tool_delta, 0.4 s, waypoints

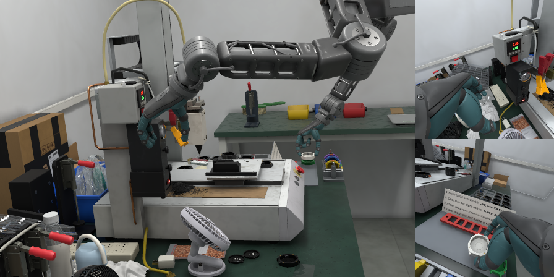R 367 565 1932, -6 94 -34, -98 0 18, 33, tips 15 14 124, 16 80 125, 6 44 68, -10 40 60. L -111 261 1107, 5 94 33, 99 0 -16, 60, tips 15 -9 125, 21 -84 125, 5 -84 125, -13 -85 122. Base. Camera 629, -2 24 97, 100 7 0

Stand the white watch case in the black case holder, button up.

R526513419499466504485t501512499i501488499m500500496r500501497 L500500500500500500501t500500500i500500500m500500500r500500500 B500500500
